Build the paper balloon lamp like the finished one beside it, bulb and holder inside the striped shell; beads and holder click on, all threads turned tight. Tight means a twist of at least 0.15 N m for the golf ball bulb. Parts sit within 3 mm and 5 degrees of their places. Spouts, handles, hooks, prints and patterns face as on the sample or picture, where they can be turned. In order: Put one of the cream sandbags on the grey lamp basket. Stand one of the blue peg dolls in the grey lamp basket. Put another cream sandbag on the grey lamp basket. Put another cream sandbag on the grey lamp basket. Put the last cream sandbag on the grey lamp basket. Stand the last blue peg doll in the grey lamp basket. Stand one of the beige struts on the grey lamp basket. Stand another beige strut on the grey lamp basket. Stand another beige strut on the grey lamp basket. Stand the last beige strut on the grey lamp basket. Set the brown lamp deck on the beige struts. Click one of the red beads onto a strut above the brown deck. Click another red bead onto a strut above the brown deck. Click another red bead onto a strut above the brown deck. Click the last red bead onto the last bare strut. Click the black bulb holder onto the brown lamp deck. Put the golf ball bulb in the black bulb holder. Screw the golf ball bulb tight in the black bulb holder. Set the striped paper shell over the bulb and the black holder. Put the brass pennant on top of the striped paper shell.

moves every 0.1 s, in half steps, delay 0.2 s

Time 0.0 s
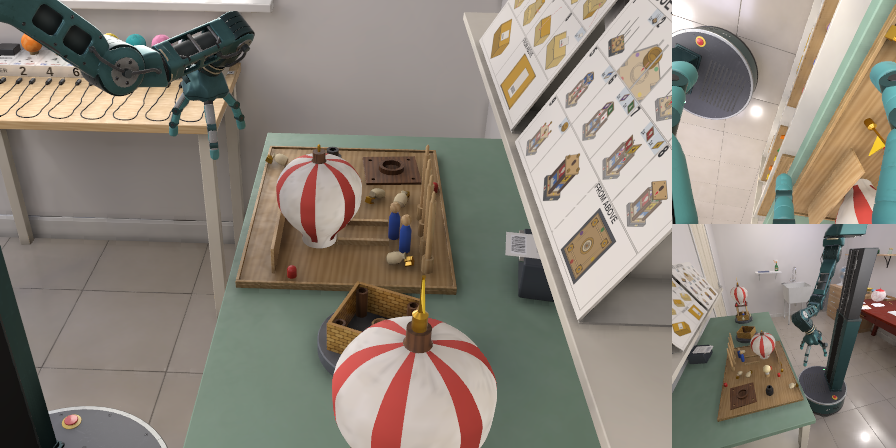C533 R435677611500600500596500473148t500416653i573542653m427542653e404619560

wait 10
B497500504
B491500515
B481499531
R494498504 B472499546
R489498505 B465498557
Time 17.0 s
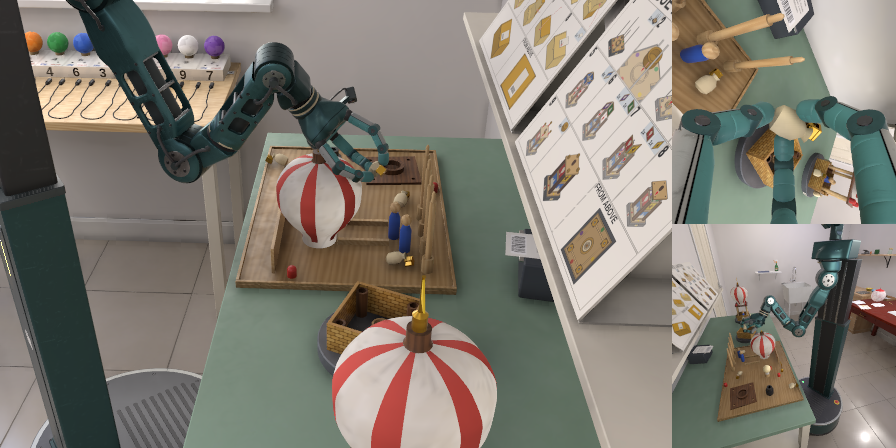C533 R516655532577550460505433426023t500482651i518511652m482510652e429663558

R442520412455482511500i485495493m515495493
R437532418461482515500i485495493m515495493
R435542423467482520500i485495493m515495493
R435550429473482520500i485495493m515495493
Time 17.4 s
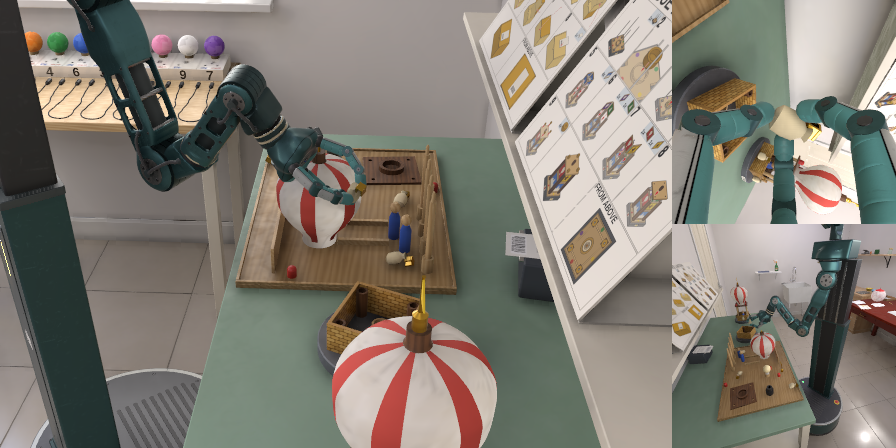C533 R504658511581539456518413454023t500482651i518511652m482510652e420665556

R436560438481482519500i485495493m515495493
R448568444487484517500i484495493m515495493
R493572455489488509500i484495493m515495493
R536570464490492501500i484495493m515495493
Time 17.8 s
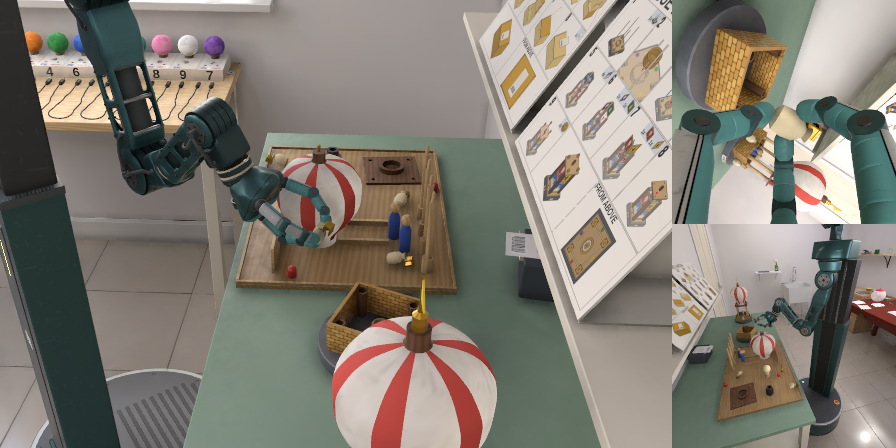C533 R490670496581543461535410474023t500482651i518511652m482510652e413666555

R550564475i484495493m515495494
R543554483i484495493m515495494
R529544492i484495492m515495493
R514532497t500505498i484495493m516495493
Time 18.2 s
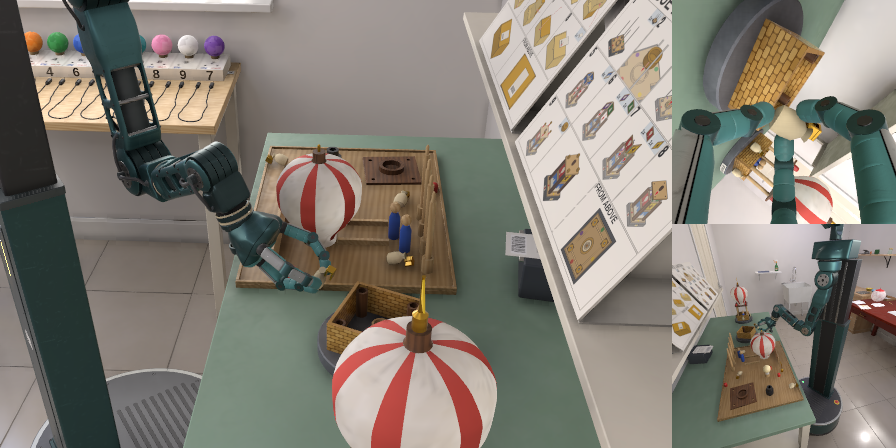C533 R495683489582543463538410481023t500482651i518511652m482510652e414666555

R504516500498500500500i484495493m516495493
Ri484495493m516495493
Ri485495493m516495493
Ri485495493m516495493
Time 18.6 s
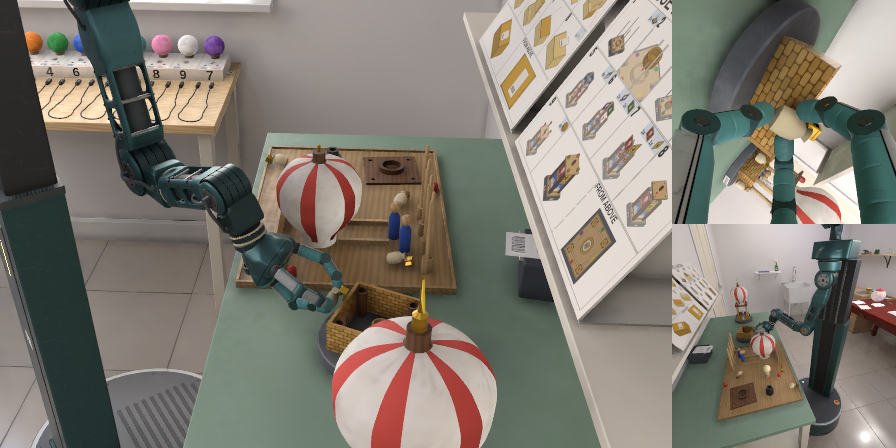C533 R498690488582542462538409482023t500482651i518510652m482510652e415666554

Ri484495493m516495493
R504502496500502500500i484495493m516495493
R506502494500502498500i484495493m516495493
R508504497500502498500i484495493m516495493
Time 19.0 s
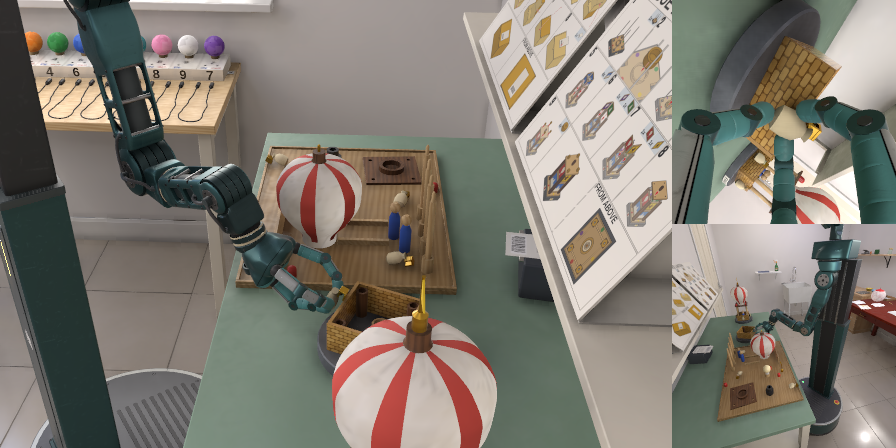C533 R499690488582543462538409482023t500482651i518510652m482510652e415666554

R506506496498502498500i484496493m516495493
R502508498i484496493m516495493
R498510502i484496493m516495493
R498510502i484496493m516495493
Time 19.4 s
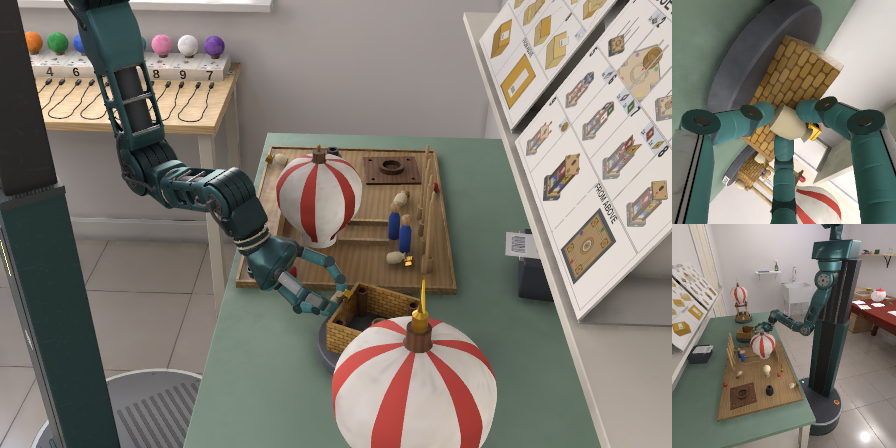C533 R500692487582541461537409482023t500482651i518510652m482510652e416666554

R498508500i484496493m516495493
R498506500i484496493m516496493
Ri484496493m516495493
Ri484496493m516495492
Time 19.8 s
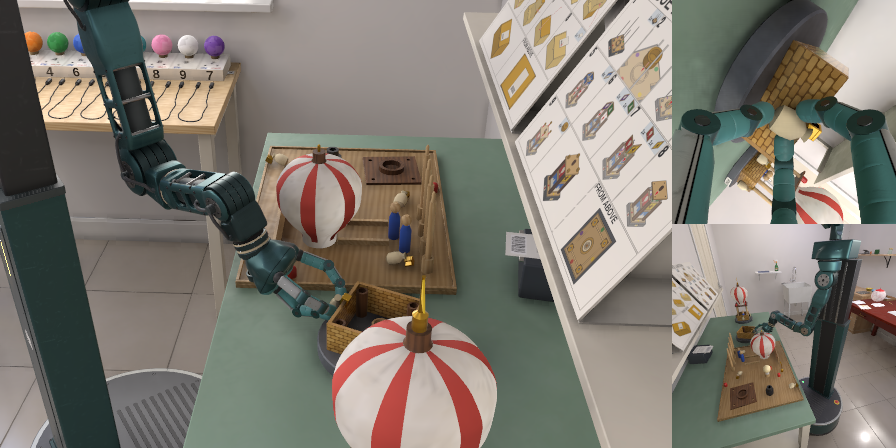C533 R500693487582541460537409482023t500482651i518510652m482510652e415666555

Ri484496493m517495492
Rt500503498i488497495m513496494
Rt500501500i496499499m504499499
R498500502t500499500i501500500m499500500
Rt500499500m499501500
R496500504t500498500i501501500m499501500
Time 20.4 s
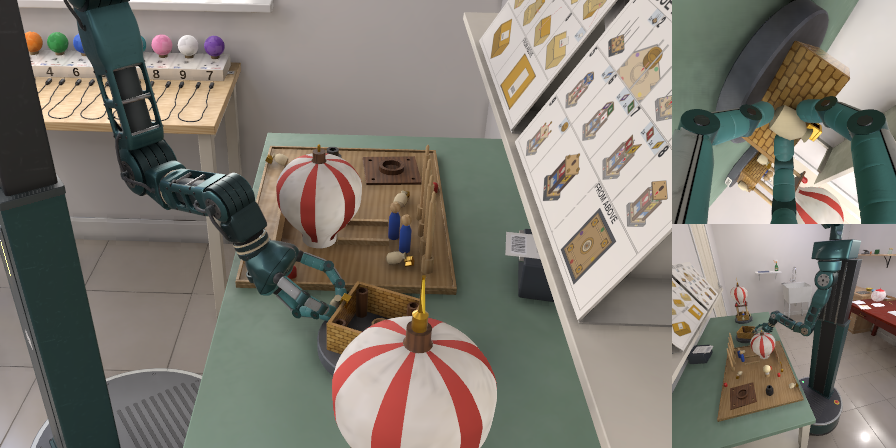C533 R500693487582541461537409482024t500481651i519511652m482511652e415666555

R485496507t500497500i502501500m499501500
R477492510m499501500
R477488510
R481486509t500498501
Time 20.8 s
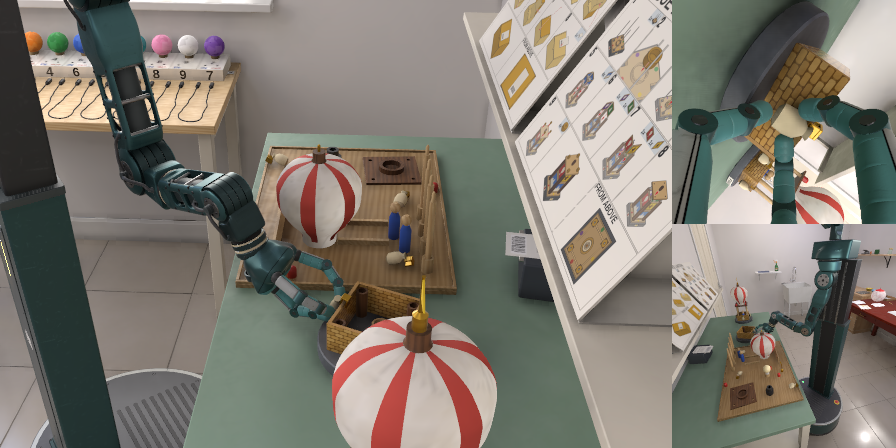C533 R498693488582541461537409482030t500479652i521512652m479512652e413667557

R490490505t500497501
Rm499500500
hold
Rt500499500i501500500
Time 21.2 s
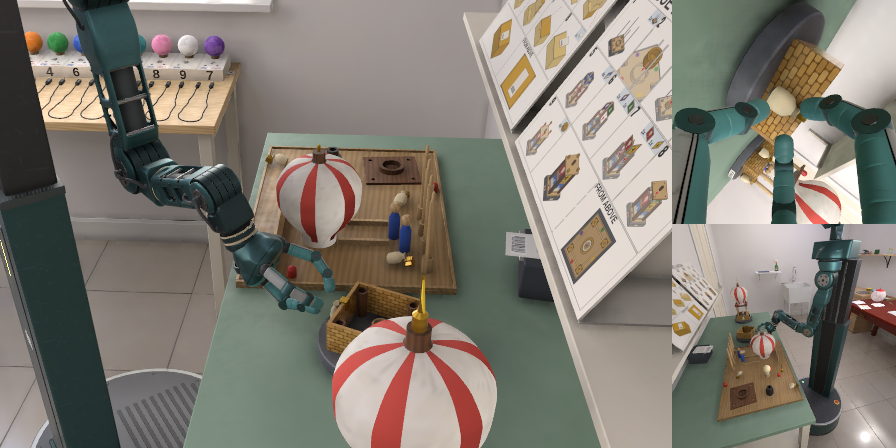C533 R494691490582541461537409482032t500476652i522512652m479512652e411667558

R500498500
R498488500498498504500
R496478500493494510500t500502500i498499500m502499500
R498474500485482521500t500503499i496498498m504497498
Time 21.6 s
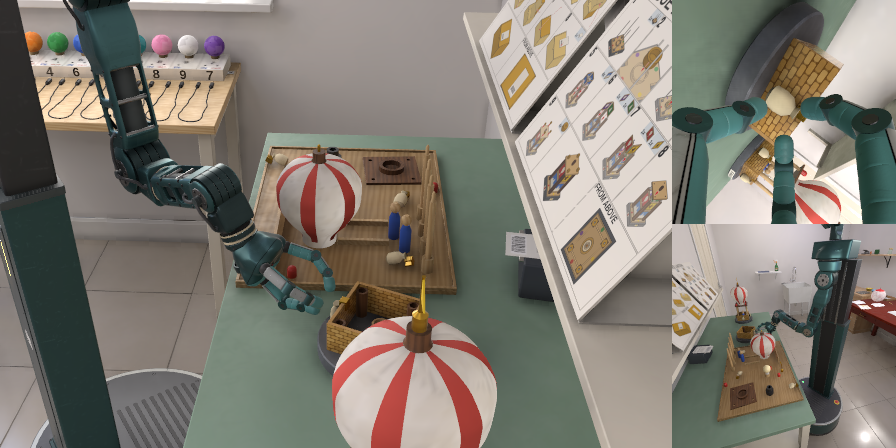C533 R494690490582542461538409483034t500475652i522513652m478513653e412667558

R502476498478472533500t500502500i498499500m502499500
R504478498473464538500t500503499i497498499m504498499
R504480496471460540500t500506498i493496497m507496497
R504482496471456538500t500499501i501500501m499501501
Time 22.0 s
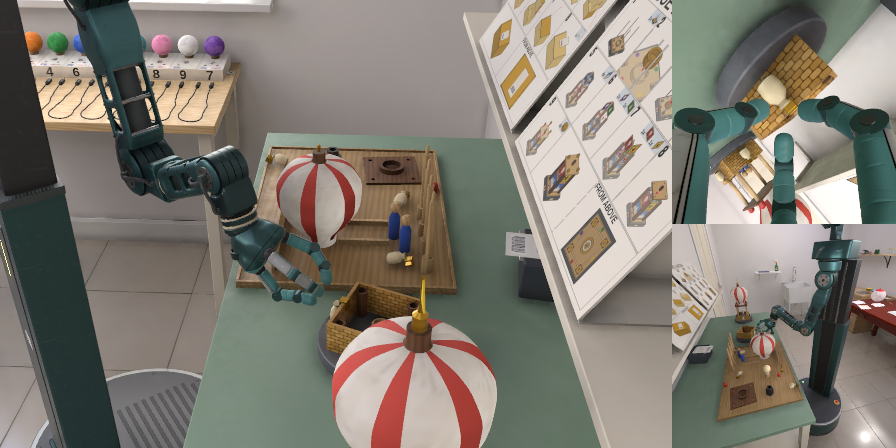C533 R494685490579554469558418505028t500477652i520511652m481511652e417665553

R506482496473454536500t500498501m497502501
R506484496476450534500
R506484494476448532500
R506486494478446529500
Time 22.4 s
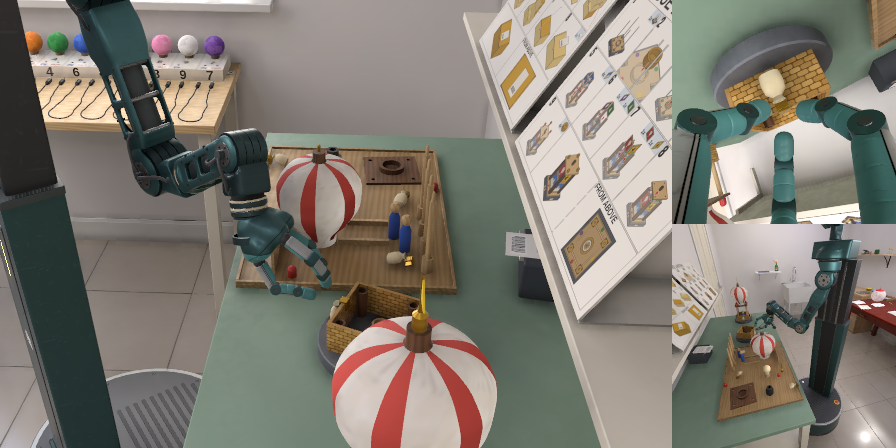C533 R495682489570569483569441543028t500477652i519511652m481511652e425662548

R506486494480444527500
R509488493482442523500
R509490493485440521500
R511490491485438517500
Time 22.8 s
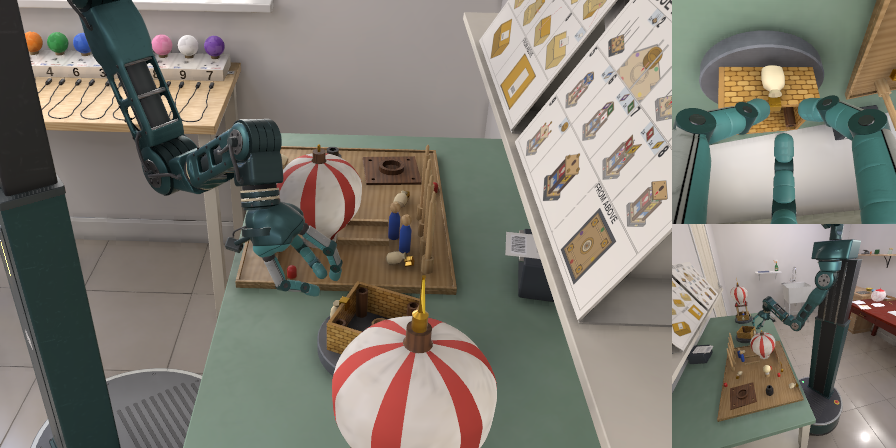C533 R496679489560580496557461573029t500477652i520512653m480512652e429659544

R513492491487438515500
R513496491491438511500
R513498491493436510500
R513498489496436506500
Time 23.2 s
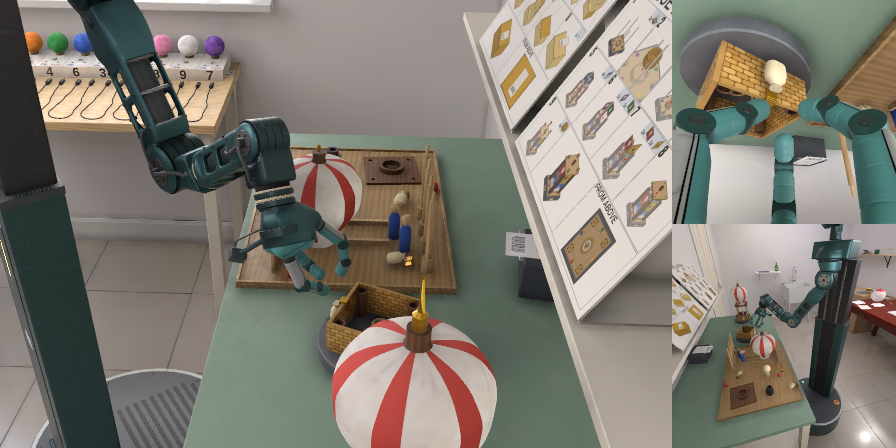C533 R498678487545588516515475596029t500477652i520512653m480512652e434654536

R515498489498436502500
R515500487500436500500
R515504487502440498500
R515506489502448496500
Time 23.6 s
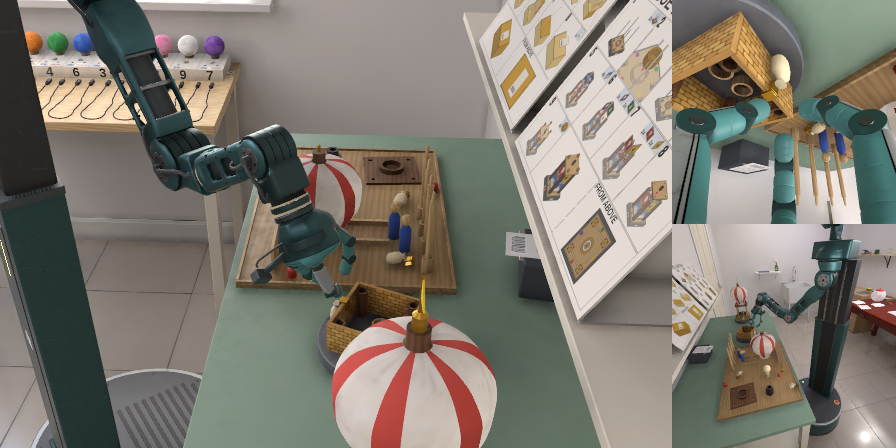C533 R501678485530589533469476592029t500477652i520512653m480512652e438647528

R513508491502456494500
R511514493502472496500
R508518497502488498500
R504512500
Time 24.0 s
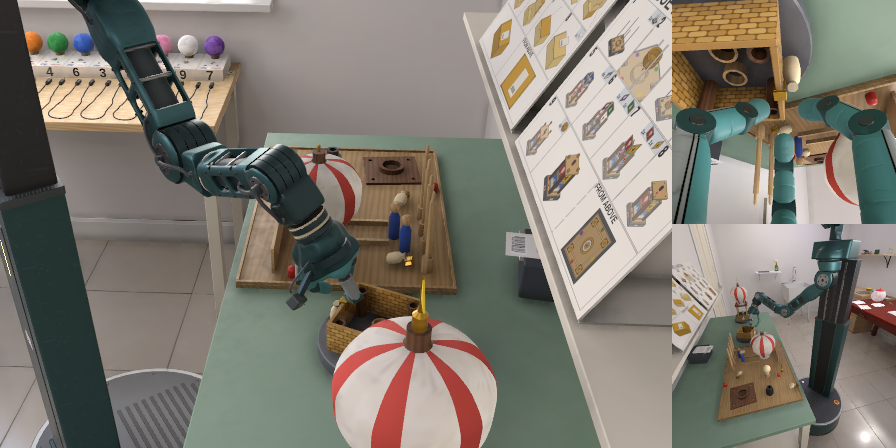C533 R504680483520588544441475577029t500477652i520512653m480512652e441640521

hold
hold
R502510506t500501500i499499500m501499500
R505520512t500503499i495497498m504498499
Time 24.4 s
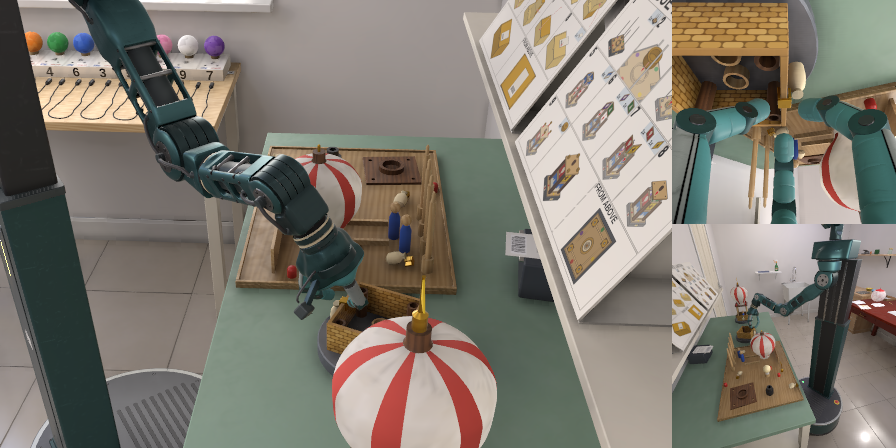C533 R505681483520587544440475576029t500477652i520512653m480512652e441639521

R505522512t500501500i499499500m501499500
R505516510t500503499i496498498m503498499
R504510506t500501501i500500501m501500501
Rt500501500i499500500m501500500
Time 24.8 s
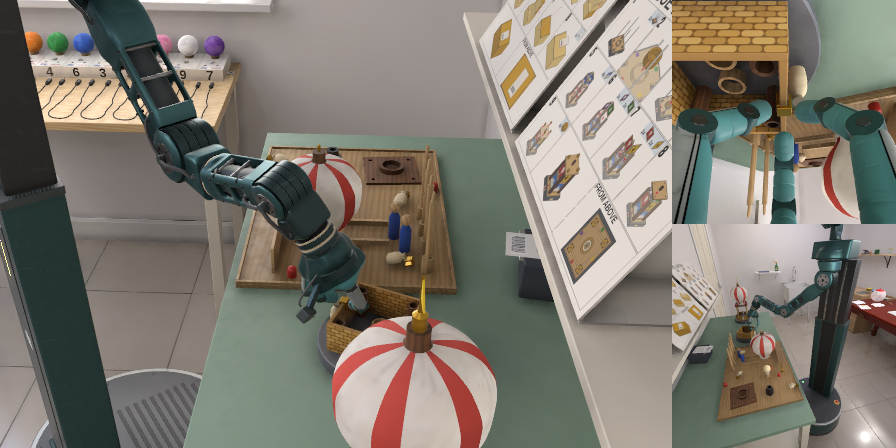C533 R506685485520587544440475576025t500479652i517510652m482510652e441641523

R498502500t500504499i494497498m506497498
R500504500t500507497i492495496m509495496
Rt500509496i489493494m512493494
Ri492495496m508496496
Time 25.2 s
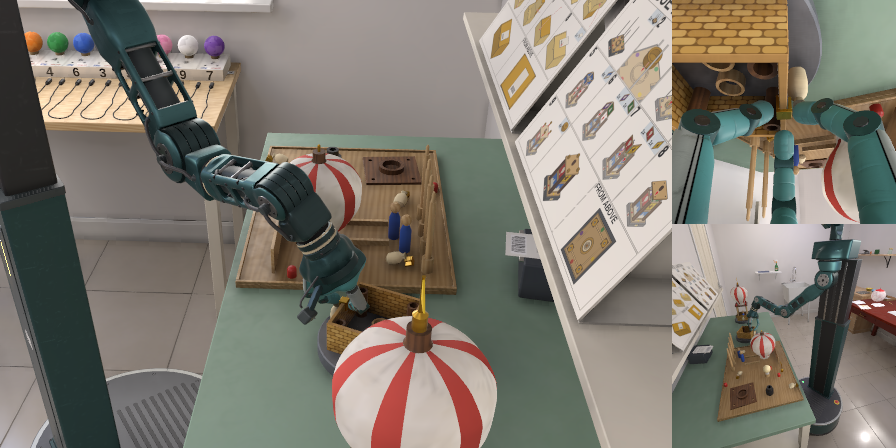C533 R506686486520587544440475576015t500483651i513507650m487508650e441641523

hold
Rt500506498
Ri492496497m501499500
Rt500507498
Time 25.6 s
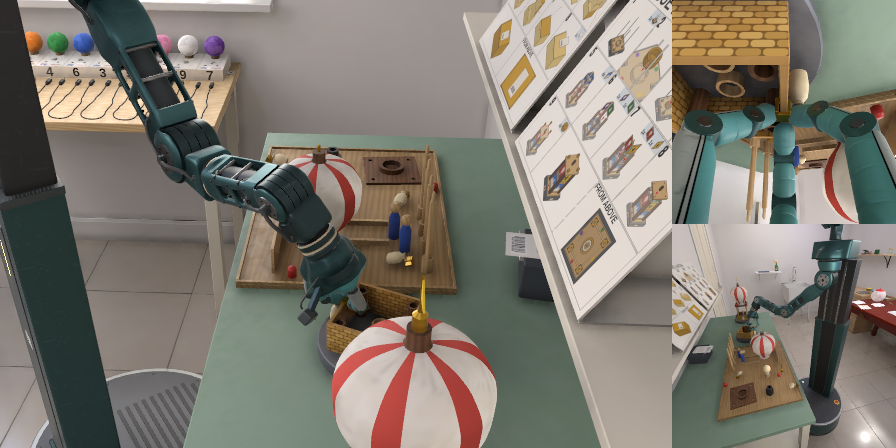C533 R506686486520587544440475576007t500484651i512507650m494503647e441641523

Rt500508497i491495496m502499500
Ri490494495m502499499
R500498500t500509496m503498499
R498482502
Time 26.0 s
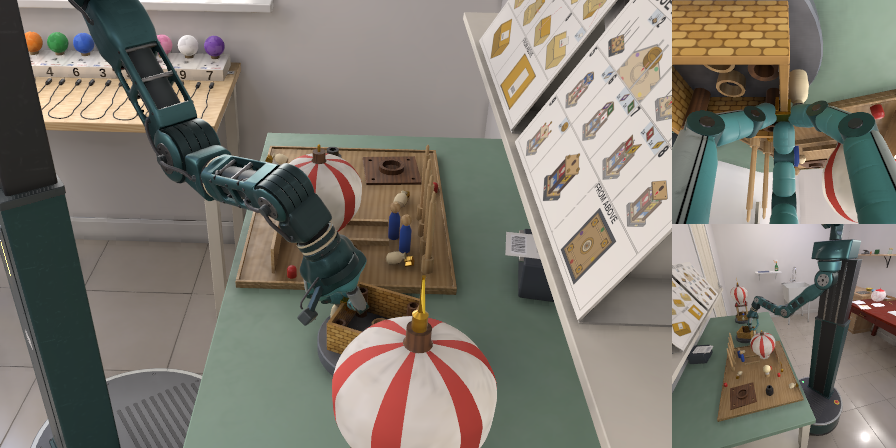C533 R506686486520587544440475576006t500485651i511507650m495503647e441641523

R498464502498502500500
R494446506496512502500
R491440511496524506500
R505452514493540510500
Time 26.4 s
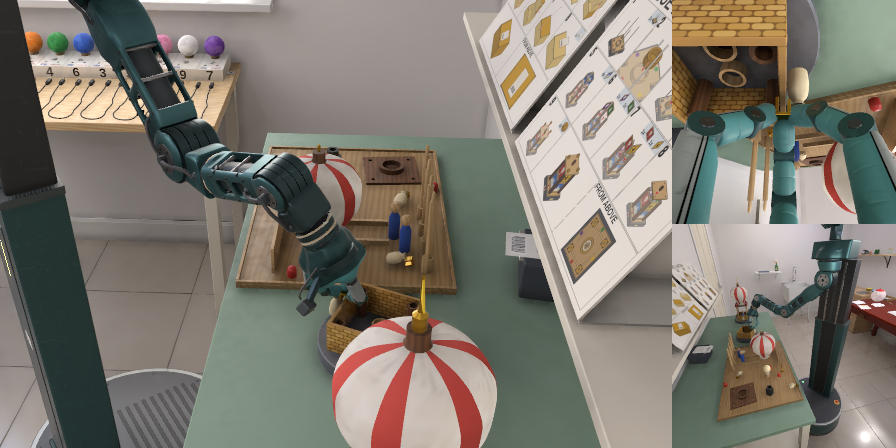C533 R505679486521588542443476579005t500485651i511507651m497502646e441642524

R523470514491556511500
R531484512491564509500
R531492510491566507500
R529494510494564504500
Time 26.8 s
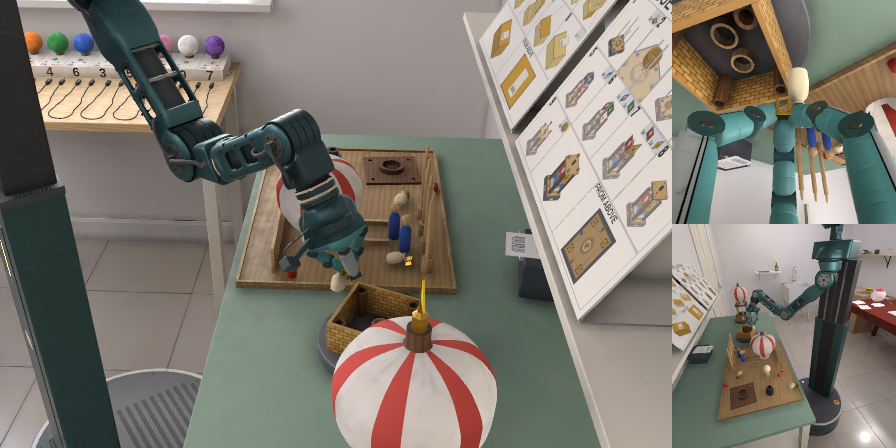C533 R509672488529592527479479595005t500485651i511507651m497502646e445644530

R527492510496564500500
R527492510496566498500
R529494512496566494500i489493494
R531498512499566490500
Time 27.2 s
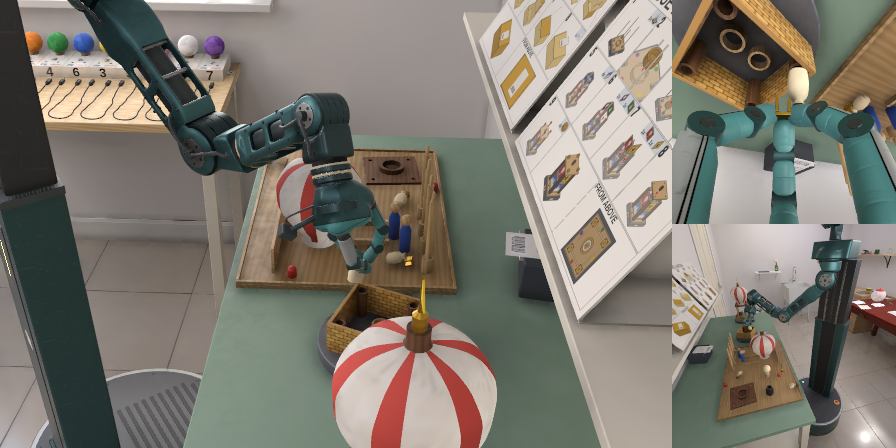C533 R514671490536593510521482596005t500485651i511507651m497502646e449644535

R531500512501564486500
R535504510501562484500
R535514510501558482500
R524536506501536488500
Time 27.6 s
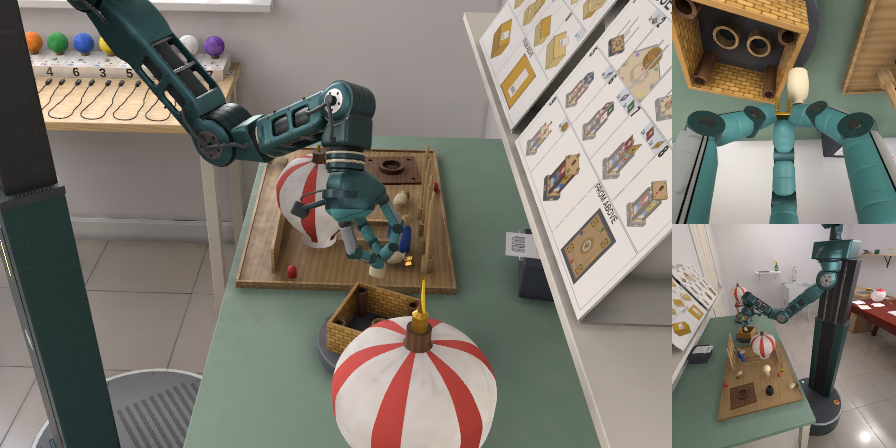C533 R522670492544589487566478572005t500485651i511506651m497502646e455641541

R510556499500516494500
R500552494
R496536494
R496518496
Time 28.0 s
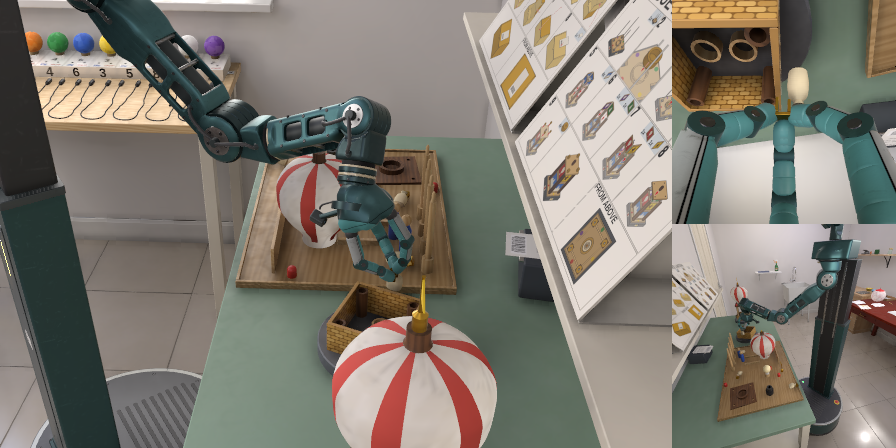C533 R526680492546586479576474559004t500485651i511506651m497502646e455642543

hold
hold
hold
R500502500500500498500i490493494
R498506500496500494500i490493494
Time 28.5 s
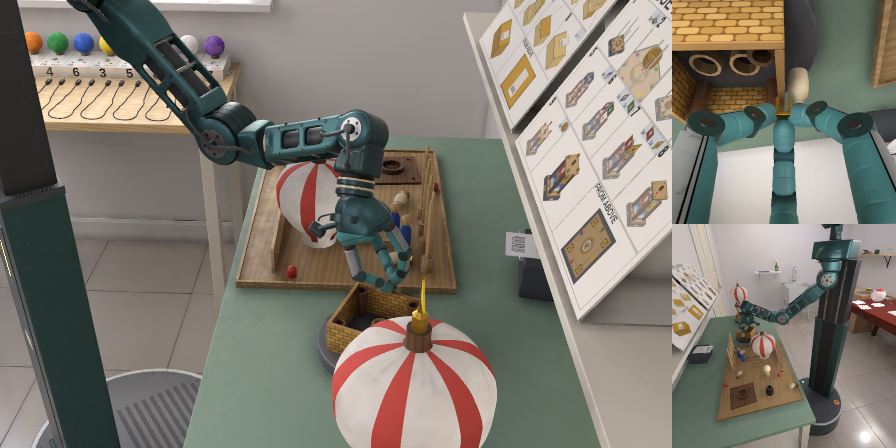C533 R525682491546586479576473559004t500485651i511506651m497502646e455643543

R496508500494500494500i490493494
R496510500i490492494
R500500500502500502500i490492494m501500500 B500500500
R500498500502500502500i490492494
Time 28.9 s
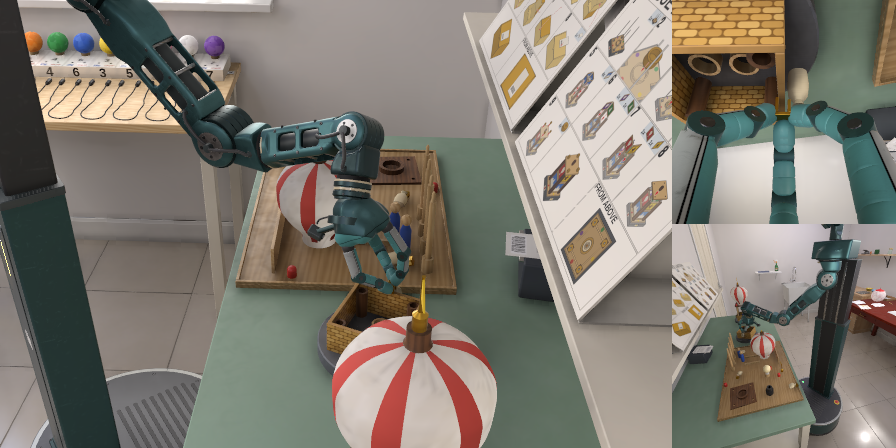C533 R525683491549584477575472560005t500485651i511507651m497502646e453645544

Ri490492494
Ri490492494
Ri490492494
Ri490492494
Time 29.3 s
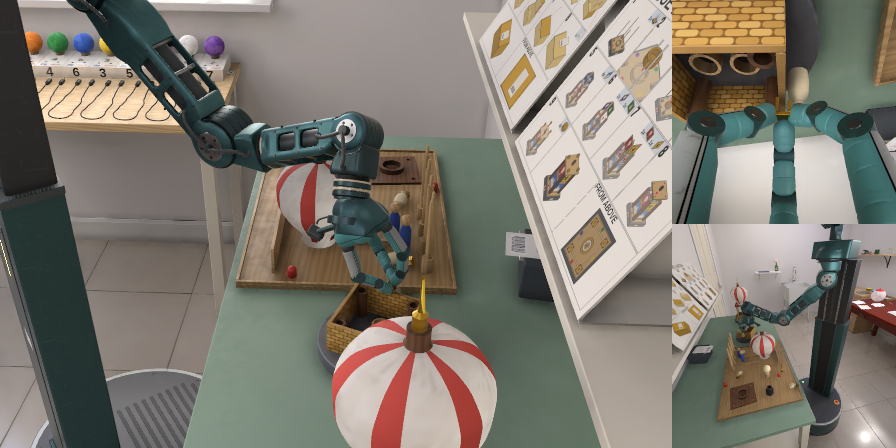C533 R525683491549584478575472560004t500485651i511506651m497502647e453645544

R500498500i490492494
R500494498i490492494
R500492498i490492494
Ri490492494
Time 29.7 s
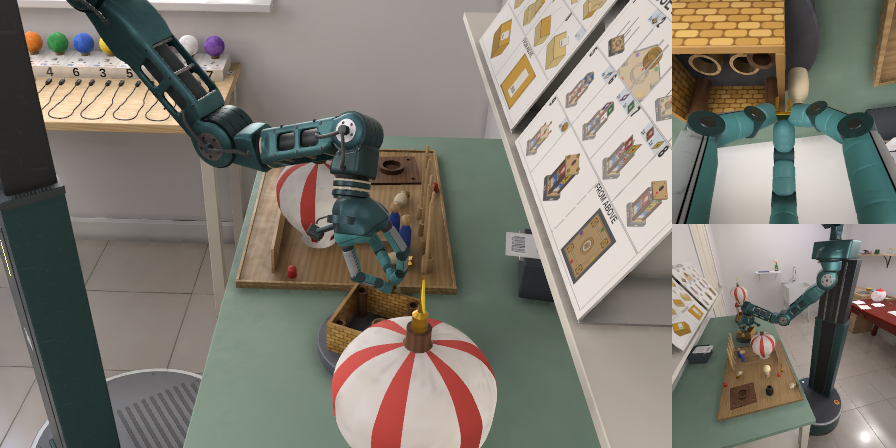C533 R525682491549584478575472560005t500485651i511507651m497502647e453645544

Ri490492494
Ri490492494
Ri490492494
R500502500i490492494
R498504500498498498500i490492494
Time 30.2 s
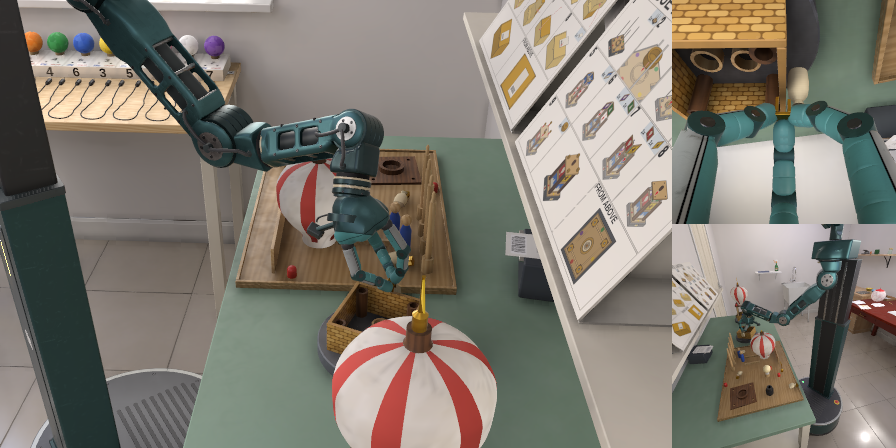C533 R525682491549584478575472560005t500485651i511507651m497502647e453645544

R498508500i490492494
R498510498498498498500i490492494
R498510500i490492494
R500510500i490492494
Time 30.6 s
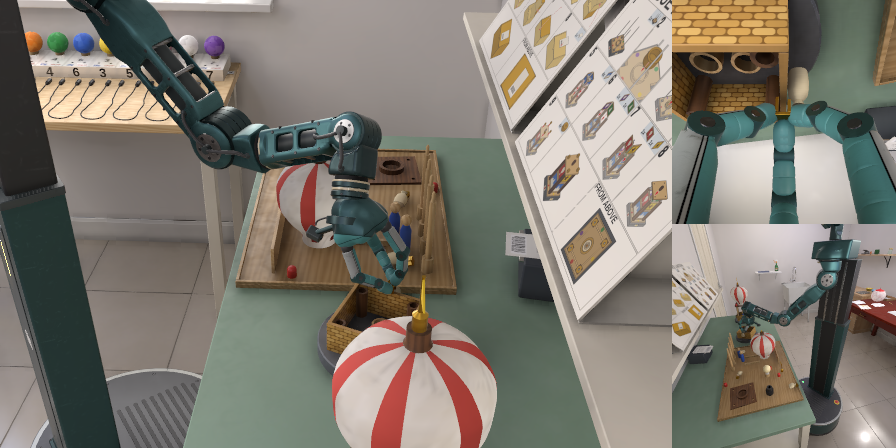C533 R525683491550583477574472561005t500485651i511507651m497502647e452646544

R500500500i490492494
Ri491492494
Ri490492494
Ri490492494
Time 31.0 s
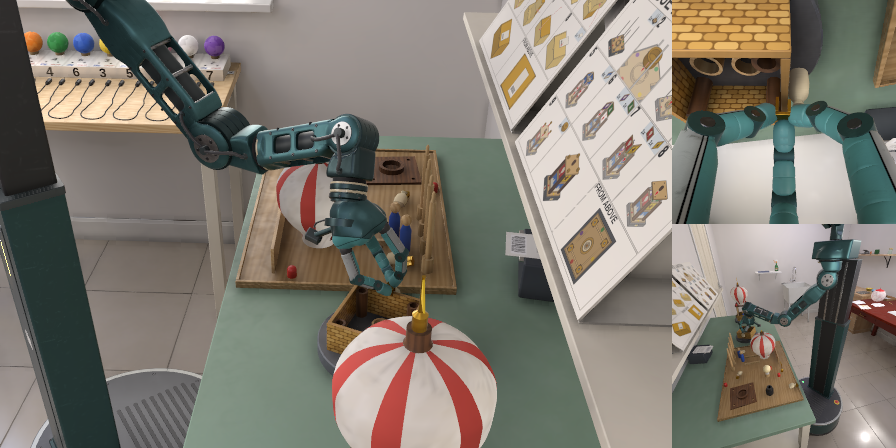C533 R525683491551583477574472561004t500485651i511506651m497502647e452646544

Ri491491494
Ri491491494
R502498500i491491494
R502494500i491491494
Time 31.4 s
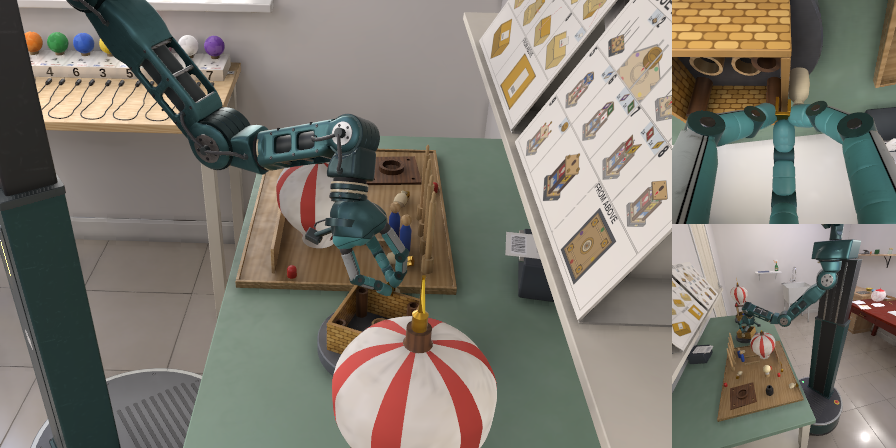C533 R525683491551583477574472561004t500485651i511506651m497502647e452646544

R500492500i491491494
R500494500i491491494
Ri491491494
Ri491491494
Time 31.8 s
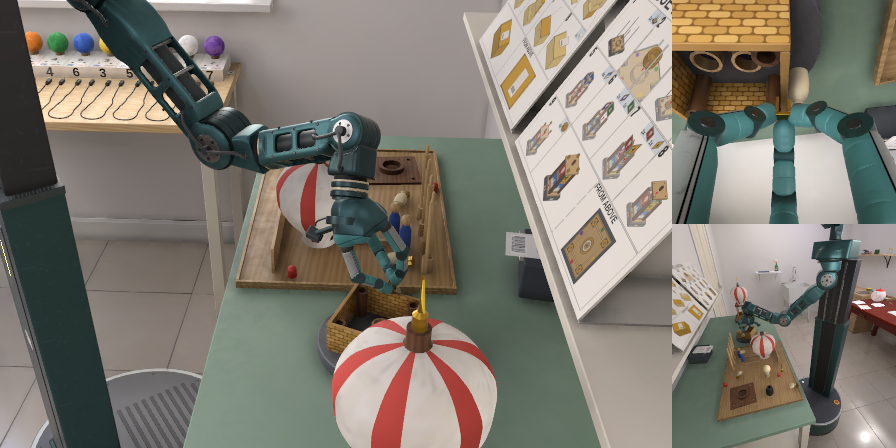C533 R525682491551583477574472561004t500485651i511506651m497502647e452646544

Ri491491494
Ri491491494
R498504500500500498500i491491494
R498510500498502498500i491491494
R498512500498502498500i491491494
R500510500i491491494
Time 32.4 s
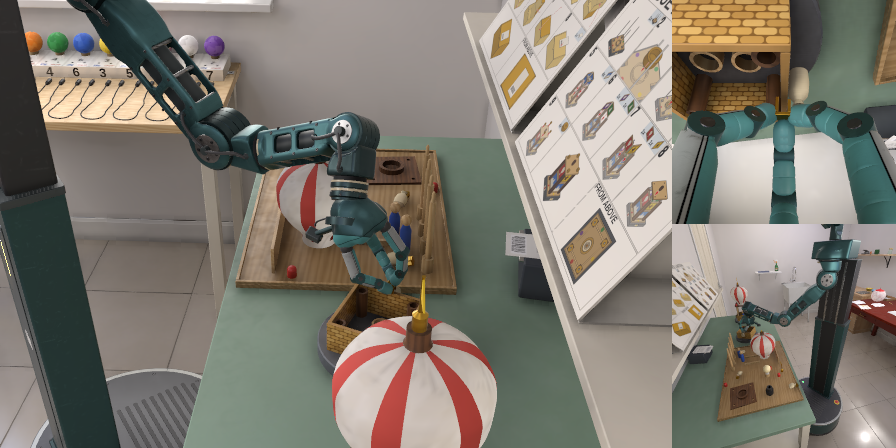C533 R525683491551583477574472561004t500485651i511506651m497502647e451646545

R500500500i491491494
Ri491491494
Ri491491494
Ri491491494
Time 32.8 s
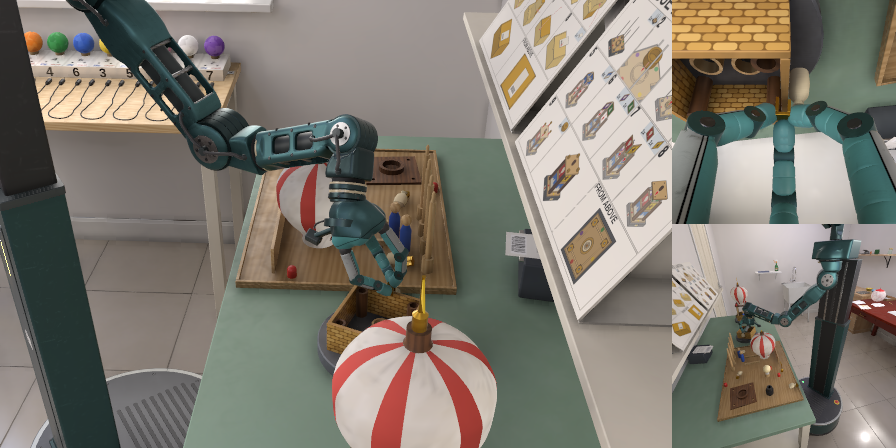C533 R525683491552582476574471561004t500485651i511506651m497502647e451647545

Ri491491494
Ri491491494
Ri491491494
R500494498i491491494
